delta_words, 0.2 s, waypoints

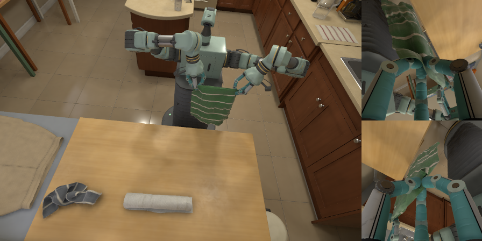R 129 692 699, 23 96 -13, 10 11 99, 2, tips 0 -9 143, 8 3 142, -9 4 143. L 334 693 682, -48 88 -9, -2 -11 -99, 0, tips 0 10 144, 5 -3 142, -5 -4 143. Base. Camera 1848, 6 82 58, 100 -7 0

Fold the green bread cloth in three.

R right 4 down 18 away 16 tipaway 2 open 10t500518489i478488484m524487483 L right 5 down 18 away 17 tipaway 2 cw 1 open 16t500482489i479513482m523514481 B500500500
